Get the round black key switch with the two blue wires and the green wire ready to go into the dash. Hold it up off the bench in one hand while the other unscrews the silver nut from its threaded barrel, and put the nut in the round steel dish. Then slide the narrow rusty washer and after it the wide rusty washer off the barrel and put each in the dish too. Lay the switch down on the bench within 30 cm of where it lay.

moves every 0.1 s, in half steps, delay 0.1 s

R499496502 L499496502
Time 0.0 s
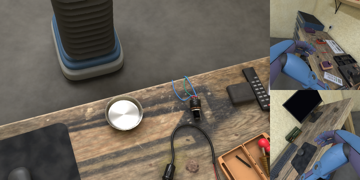C562 R400623358573530438432528433116t515473639i523611642m506611642r489611637e281669436 L607615426514545412403490479116t515527639i523389642m506389642r489389637e630658552

hold
Lr500512501
Lr499550491
Li501500500r500572464
Lr502559437
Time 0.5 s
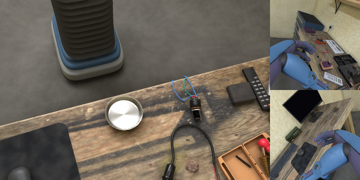C562 R400623358573530438432528433116t515473639i523611642m506611642r489611637e281669436 L607615426514545412403490479116t515527639i523389642m506389642r489411637e630658552

Lr502526447
hold
Lr501500492
hold
Ri499500500m500498500 Lr500500499
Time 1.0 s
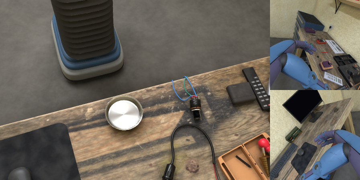C562 R400623358573530438432528433116t515473639i523611642m506611642r489611637e281669436 L607615426514545412403490479116t515527639i524389642m506389642r491469571e630658552

Ri497500500m499475498r500488501
Ri495500500m499442479r499450491
Ri494500500m500434453r500428464
Ri495500500m501456450r502441437
Rm502484465r502474447
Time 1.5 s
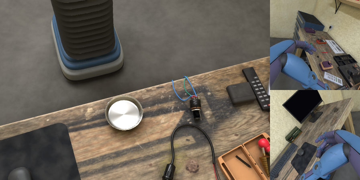C562 R400623358573530438431528433089t515473639i517611642m505542606r490544612e281669436 L607615426514545412403490479116t515527639i524389642m506389642r491469570e630658552

Rm501496485
Rm500499493r501500492
hold
R505500498501496498500r500500499 L491502491503500499500t500497501i500504500m500504500
R518502491502490496500 L480508474509502500500t500493502i500507500m500507500
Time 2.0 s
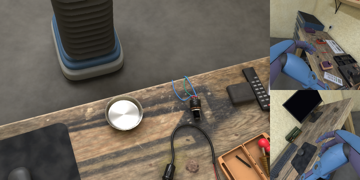C562 R400623358573530438432529433085t515473639i515611642m506534581r491531570e281669436 L607615426514546412403490479116t515527639i524389642m506389642r491469570e630658552

R534506479503482495500 L464518447515504501500t500491502i500510500m500510500
R548510469506474492500 L451526425522504500500t500489502i500510500m500510500
R555514464507468490500 L444530412525506500500t500491503i500510500m500511500e477512368
R555512464507468490500 L443528411527506501500t500490501i500510500m500510500e475486383
R555510468507468490500 L441528415527506501500t500489500i500510500m500510500e480456408
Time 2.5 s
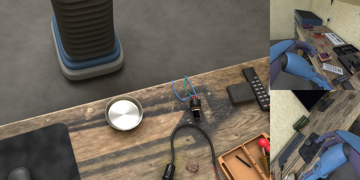C562 R412626351586527457450536422085t515473639i515611642m506534581r491531570e286674431 L596623408510561421402493481092t515513643i524405642m506405642r491469570e626662527

R557510469506468489500 L443528416525506500500t500489498i500511500m500510500e480438422
R558512467506468489500 L445530415524504501500t500494499i500511500m500511500e476432424
R559512465507468490500 L444532412526506502500i500505500m500505500e469428421
R562514465507468490500 L444532412527506501500i500503500m500504500e466426423
R562512465506470489500 L446530413525506500500t500495499e459418424
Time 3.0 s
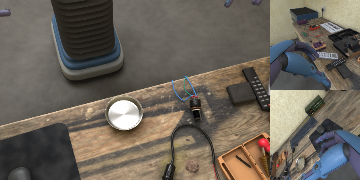C562 R427629344596522484475544414085t515473639i515611642m506534581r491531570e298682422 L581632387507577437401496485069t515503644i524420642m506419642r491469570e620646504

R561512466505470491500 L446530413524506501500t500496500e453416426
R561510466506468492500 L444530414526506502500i500502500m500501500e446420422
R562514465507468490500 L444534414526506502500t500493501i499504499m500504499r500499498e435422421
R562510465507470490500 L445532410524506501500t500499500i500501500m500501500r500499500e425416420
R563512465507470490500 L446532413524506501500i500499500m500499500r500500501e415422417
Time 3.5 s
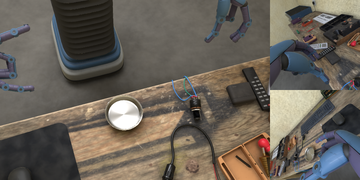C562 R444633335598513514506551414085t515473639i515611642m506534581r491531570e316689411 L566642363504590458401499489058t515496643i524423642m506422642r491468570e606623484

R562508467507470490500 L446530413524506501500e407446410
R564514468506470492500 L452544423522506500500i500499500e415488412
R562514467506472492500 L466562435515504501500e435524425
R557508473505474491500 L483568455508502502500e460538447
R549506480504478493500 L494566477e481542467
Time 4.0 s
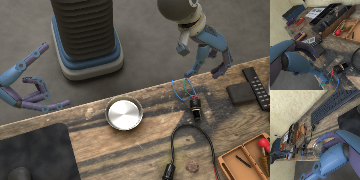C562 R460637326591503542534555424085t515473639i515611642m506534581r491531570e339693401 L553655342502597478400500493059t515495643i524422642m506422642r491468571e586613463

R537502486503484495500 L498552490e491536479
R525500491502490496500 L498540495e492526485
R514498494501494498500 L499520497e494516490
hold
R501498503
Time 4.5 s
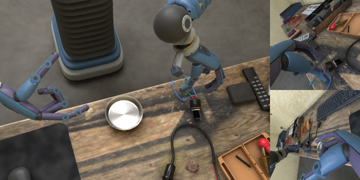C562 R469638322583498555547555431085t515473639i515611642m506534581r491531570e353692397 L552668338501598479400500494059t515495643i524422642m506422642r491468571e583619459

L501500503
hold
hold
R501494503
R501492503 L502492505
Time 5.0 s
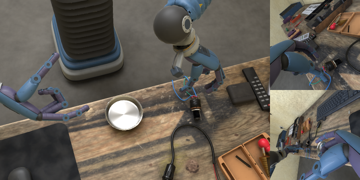C562 R469639322584498555547555431085t515473639i515611642m506534581r491531570e353692397 L552669338501598479400500494059t515495643i524422642m506422642r491468571e584619459

R501492503 L502492505
hold
hold
L503506499t500499500i500501500m500501500
L504518493t500497501r500500499
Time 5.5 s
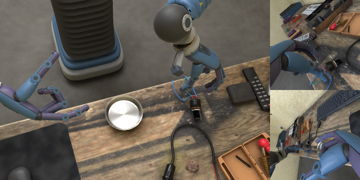C562 R469638322584498555547555431085t515473639i515611642m506534581r491531570e353691397 L552668338501598479400500494059t515495643i524422642m506422642r491468571e584619459

L506532489501502498500t500493502i500503500m500503500r500500497
L506538485t499499500i500501500m501500500r500501500
L505540487t499502499m501500500r500500501
L505536491t500504499
L505526496
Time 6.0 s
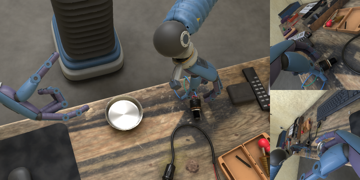C562 R469638322584498555547555431085t515473639i515611642m506534581r491531570e353691397 L553677334502598480400501495054t515493644i524423642m507423642r491469570e582624456

L501518498e489510487
L500510500e489504490
R500496504 Le491506491
hold
hold
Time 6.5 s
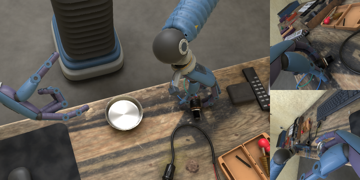C562 R469638322584498555547555431085t515473639i515611642m506534581r491531570e353692397 L554682333502598479400501495056t515495644i524423642m507423642r491468570e582626456

hold
L501502503
L501506503
L501508503
L501508503
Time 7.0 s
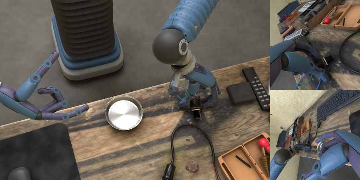C562 R469638323584498555547555431085t515473639i515611642m506534581r491531570e353692397 L554684333502598479400501495056t515495644i524423642m507423642r491468570e582626456

L501508503
L501508503
L501496503m499500501
hold
hold
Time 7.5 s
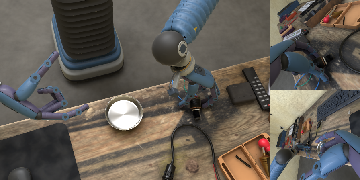C562 R469638323584498555547555431085t515473639i515611642m506534581r491531570e353692397 L554685333502598479400501495056t515495644i524423642m506423642r491468570e582627455

hold
Lm500499501
hold
Lt500499500i500502500m500502500
L501498503501500503500t500496500i500505500m500505500
hold
L501496503499498502500t500495500i500505500m500505500
Lt499495500i500505500m500505500
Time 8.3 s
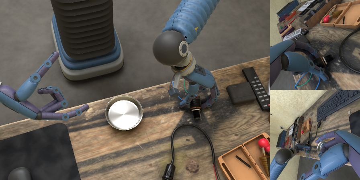C562 R469638323584498555547555431085t515473639i515611642m506534581r491531570e353692397 L554685333501598480400500495049t515491644i524428642m506427642r491468570e582627455

Lt499495500i500505500m500505500
Lt499500500i500499500m500505500
Lt500501500i500499500m500505500
Lt501493501i499504499m500502499
Lt501478501i499511497m500507497r500499497
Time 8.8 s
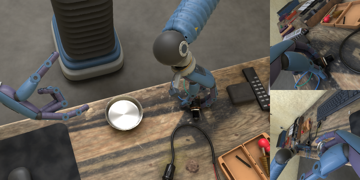C562 R469638323584498555547555431085t515473639i515611642m506534581r491531570e353692397 L554685333501598479400500494041t514488644i524430642m506433642r491468570e582627455

Lt502465499i498516495m500512494r500500496
Lt501466498i498518494m499515493r500500496
Lt502471498i498519494m499517493r500499496
Lt502474498i497520494r500499496
Lm500518492r500499497
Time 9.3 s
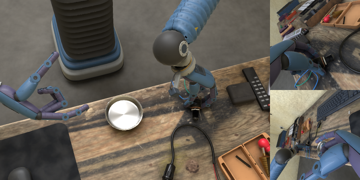C562 R469638323584498555547555431085t515473639i515611642m506534581r491531570e353692397 L554685333501598479400500494029t514476646i524430642m506432642r491468565e582627455

Lr500499497
hold
L504500502r500499497
hold
Li498520493r500499497
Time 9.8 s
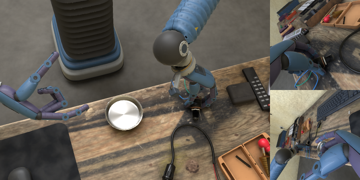C562 R469638323584498555547555431085t515473639i515611642m506534581r491531570e353692397 L554685333501598479400500494029t514476646i523430643m506432642r491466560e582627455

hold
hold
R504498505 L502478505
R510500507 L500452509
R515502510 L493420512496504498500e497468505
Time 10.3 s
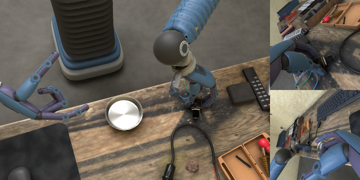C562 R469638323584498555547555431085t515473639i515611642m506534581r491531570e353692397 L554684333501598480400500494029t514476646i524431643m506432642r491465558e582627456

R517502511 L485408515492508494500e496458507
R519504510 L477430513486514488500e502468510
R521508511 L470468509481520481500
R522508509 L468490506479522480500
R519502510 L466488505476524481500
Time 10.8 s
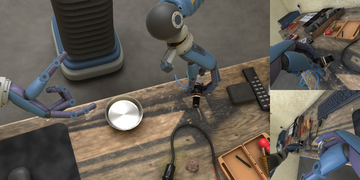C562 R473641325584498555547555431085t515473639i515611642m506534581r491531570e355694397 L549667335507595470400509504029t514476646i524431643m506432642r491465557e584618460

R519504512 L467492507478522482500
R519506510 L467494507479522480500
R518504509 L467496507477522479500e504498505
R518506509 L469496508476524481500e504496505
R519506510 L469494507478524482500
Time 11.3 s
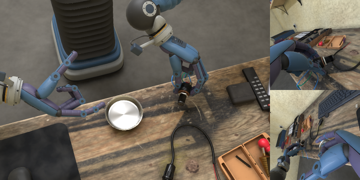C562 R478643327584498555547555431085t515473639i515611642m506534581r491531570e357696397 L541665335516584449407530520029t514476646i524431643m506432642r491465557e587616463

R521506511 L469494507478522482500
R521510511 L469500507479522480500
R519506510 L469496504477522479500
R518504509 L469494507476524481500e504506502
R518504509 L469494507476524481500e502504501
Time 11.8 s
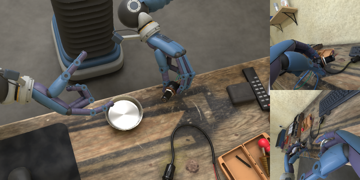C562 R483645329584498555547555431085t515473639i515611642m506534581r491531570e359697398 L533664335517570431418549530029t514476646i524431643m506432642r491465557e590616466

R519504512 L469494507479522480500e501508498
R519504510 L470496505479522480500e502514496
R519506510 L471496503476524481500e500514496
R519506510 L472498506476524481500e500514496
R518508509502500501500 L473496504478522482500e502516496
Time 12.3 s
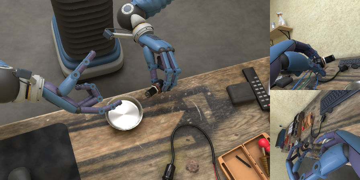C562 R489648331584498555547555431085t515473639i515611642m506534581r491531570e361698398 L523662335511549414439572533029t514476646i524431643m506432642r491465557e591616467

R516502508 L476492503480520483500m500517493r500499500e502516496
R516506508 L478498504483518484500e500512496
R511498508 L482494504486516488500
R507498508 L486494504489512492500e501522494
R504502505e511506501 L492498503492508494500e505530496
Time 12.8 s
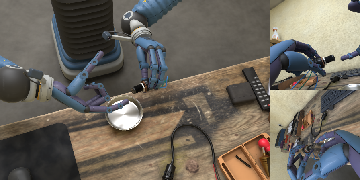C562 R493650333584498555547556431085t515473639i515611642m506534581r491531570e363699398 L517661335502533406457585529029t514475646i524431643m506432643r491464557e591618467

L495496502
hold
R499490502 L500490500
L500492504498500499500
hold
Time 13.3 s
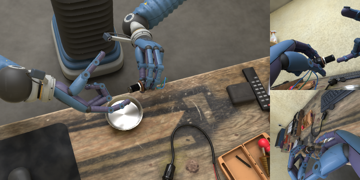C562 R494650333584498555547556431085t515473639i515611642m506534581r491531570e363700398 L515661334499530405460588528029t514475646i524431643m506432643r491464557e593621467

L499498502
hold
hold
L499494502
hold
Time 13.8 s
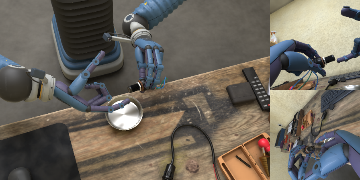C562 R494651333584498555547556431085t515473639i515611642m506534581r491531570e363700398 L515661335499529404461588527029t514475646i524431643m506432643r491464557e592621467

hold
L500496500
hold
hold
hold
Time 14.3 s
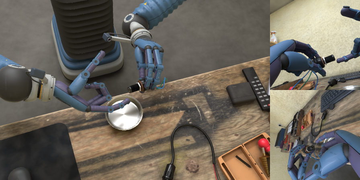C562 R494651333584498555547556431085t515473639i515611642m506534581r491531570e363700398 L515661334499529404461588527029t514475646i524431643m506432643r491464557e592621467

Lt504475497i497519494
hold
hold
hold
hold
